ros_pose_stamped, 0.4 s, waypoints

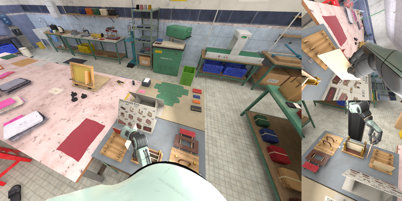R 379 322 264, 51 11 -85, -6 99 10, 0, tips 19 46 148, 31 64 150, 8 65 149, -14 52 67. Base. Head 23 46. Camera 104 31 1011, 64 27 -72, 39 -92 0
pose: {position: {x: 0.3786, y: 0.3217, z: 0.2638}, orientation: {x: -0.018, y: 0.963, z: 0.055, w: 0.264}}
gripper: {position: 0.0000}
thumb: {thumb_x: 0.0193, thumb_y: 0.0457, thumb_z: 0.1482}
index: {index_x: 0.0308, index_y: 0.0642, index_z: 0.1503}
middle: {middle_x: 0.0079, middle_y: 0.0654, middle_z: 0.1492}
ring: {ring_x: -0.0143, ring_y: 0.0520, ring_z: 0.0673}
base: {forward: 0.0000, left: 0.0000, turn_left: 0.000}
head: {pan: 0.401, tilt: 0.798}

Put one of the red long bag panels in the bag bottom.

pose: {position: {x: 0.3794, y: 0.2759, z: 0.2719}, orientation: {x: 0.202, y: 0.939, z: -0.009, w: 0.277}}
thumb: {thumb_x: 0.0214, thumb_y: 0.0605, thumb_z: 0.1428}
index: {index_x: 0.0289, index_y: 0.0559, index_z: 0.1472}
middle: {middle_x: 0.0078, middle_y: 0.0597, middle_z: 0.1467}
ring: {ring_x: -0.0143, ring_y: 0.0521, ring_z: 0.0673}
base: {forward: 0.0002, left: 0.0000, turn_left: 0.000}
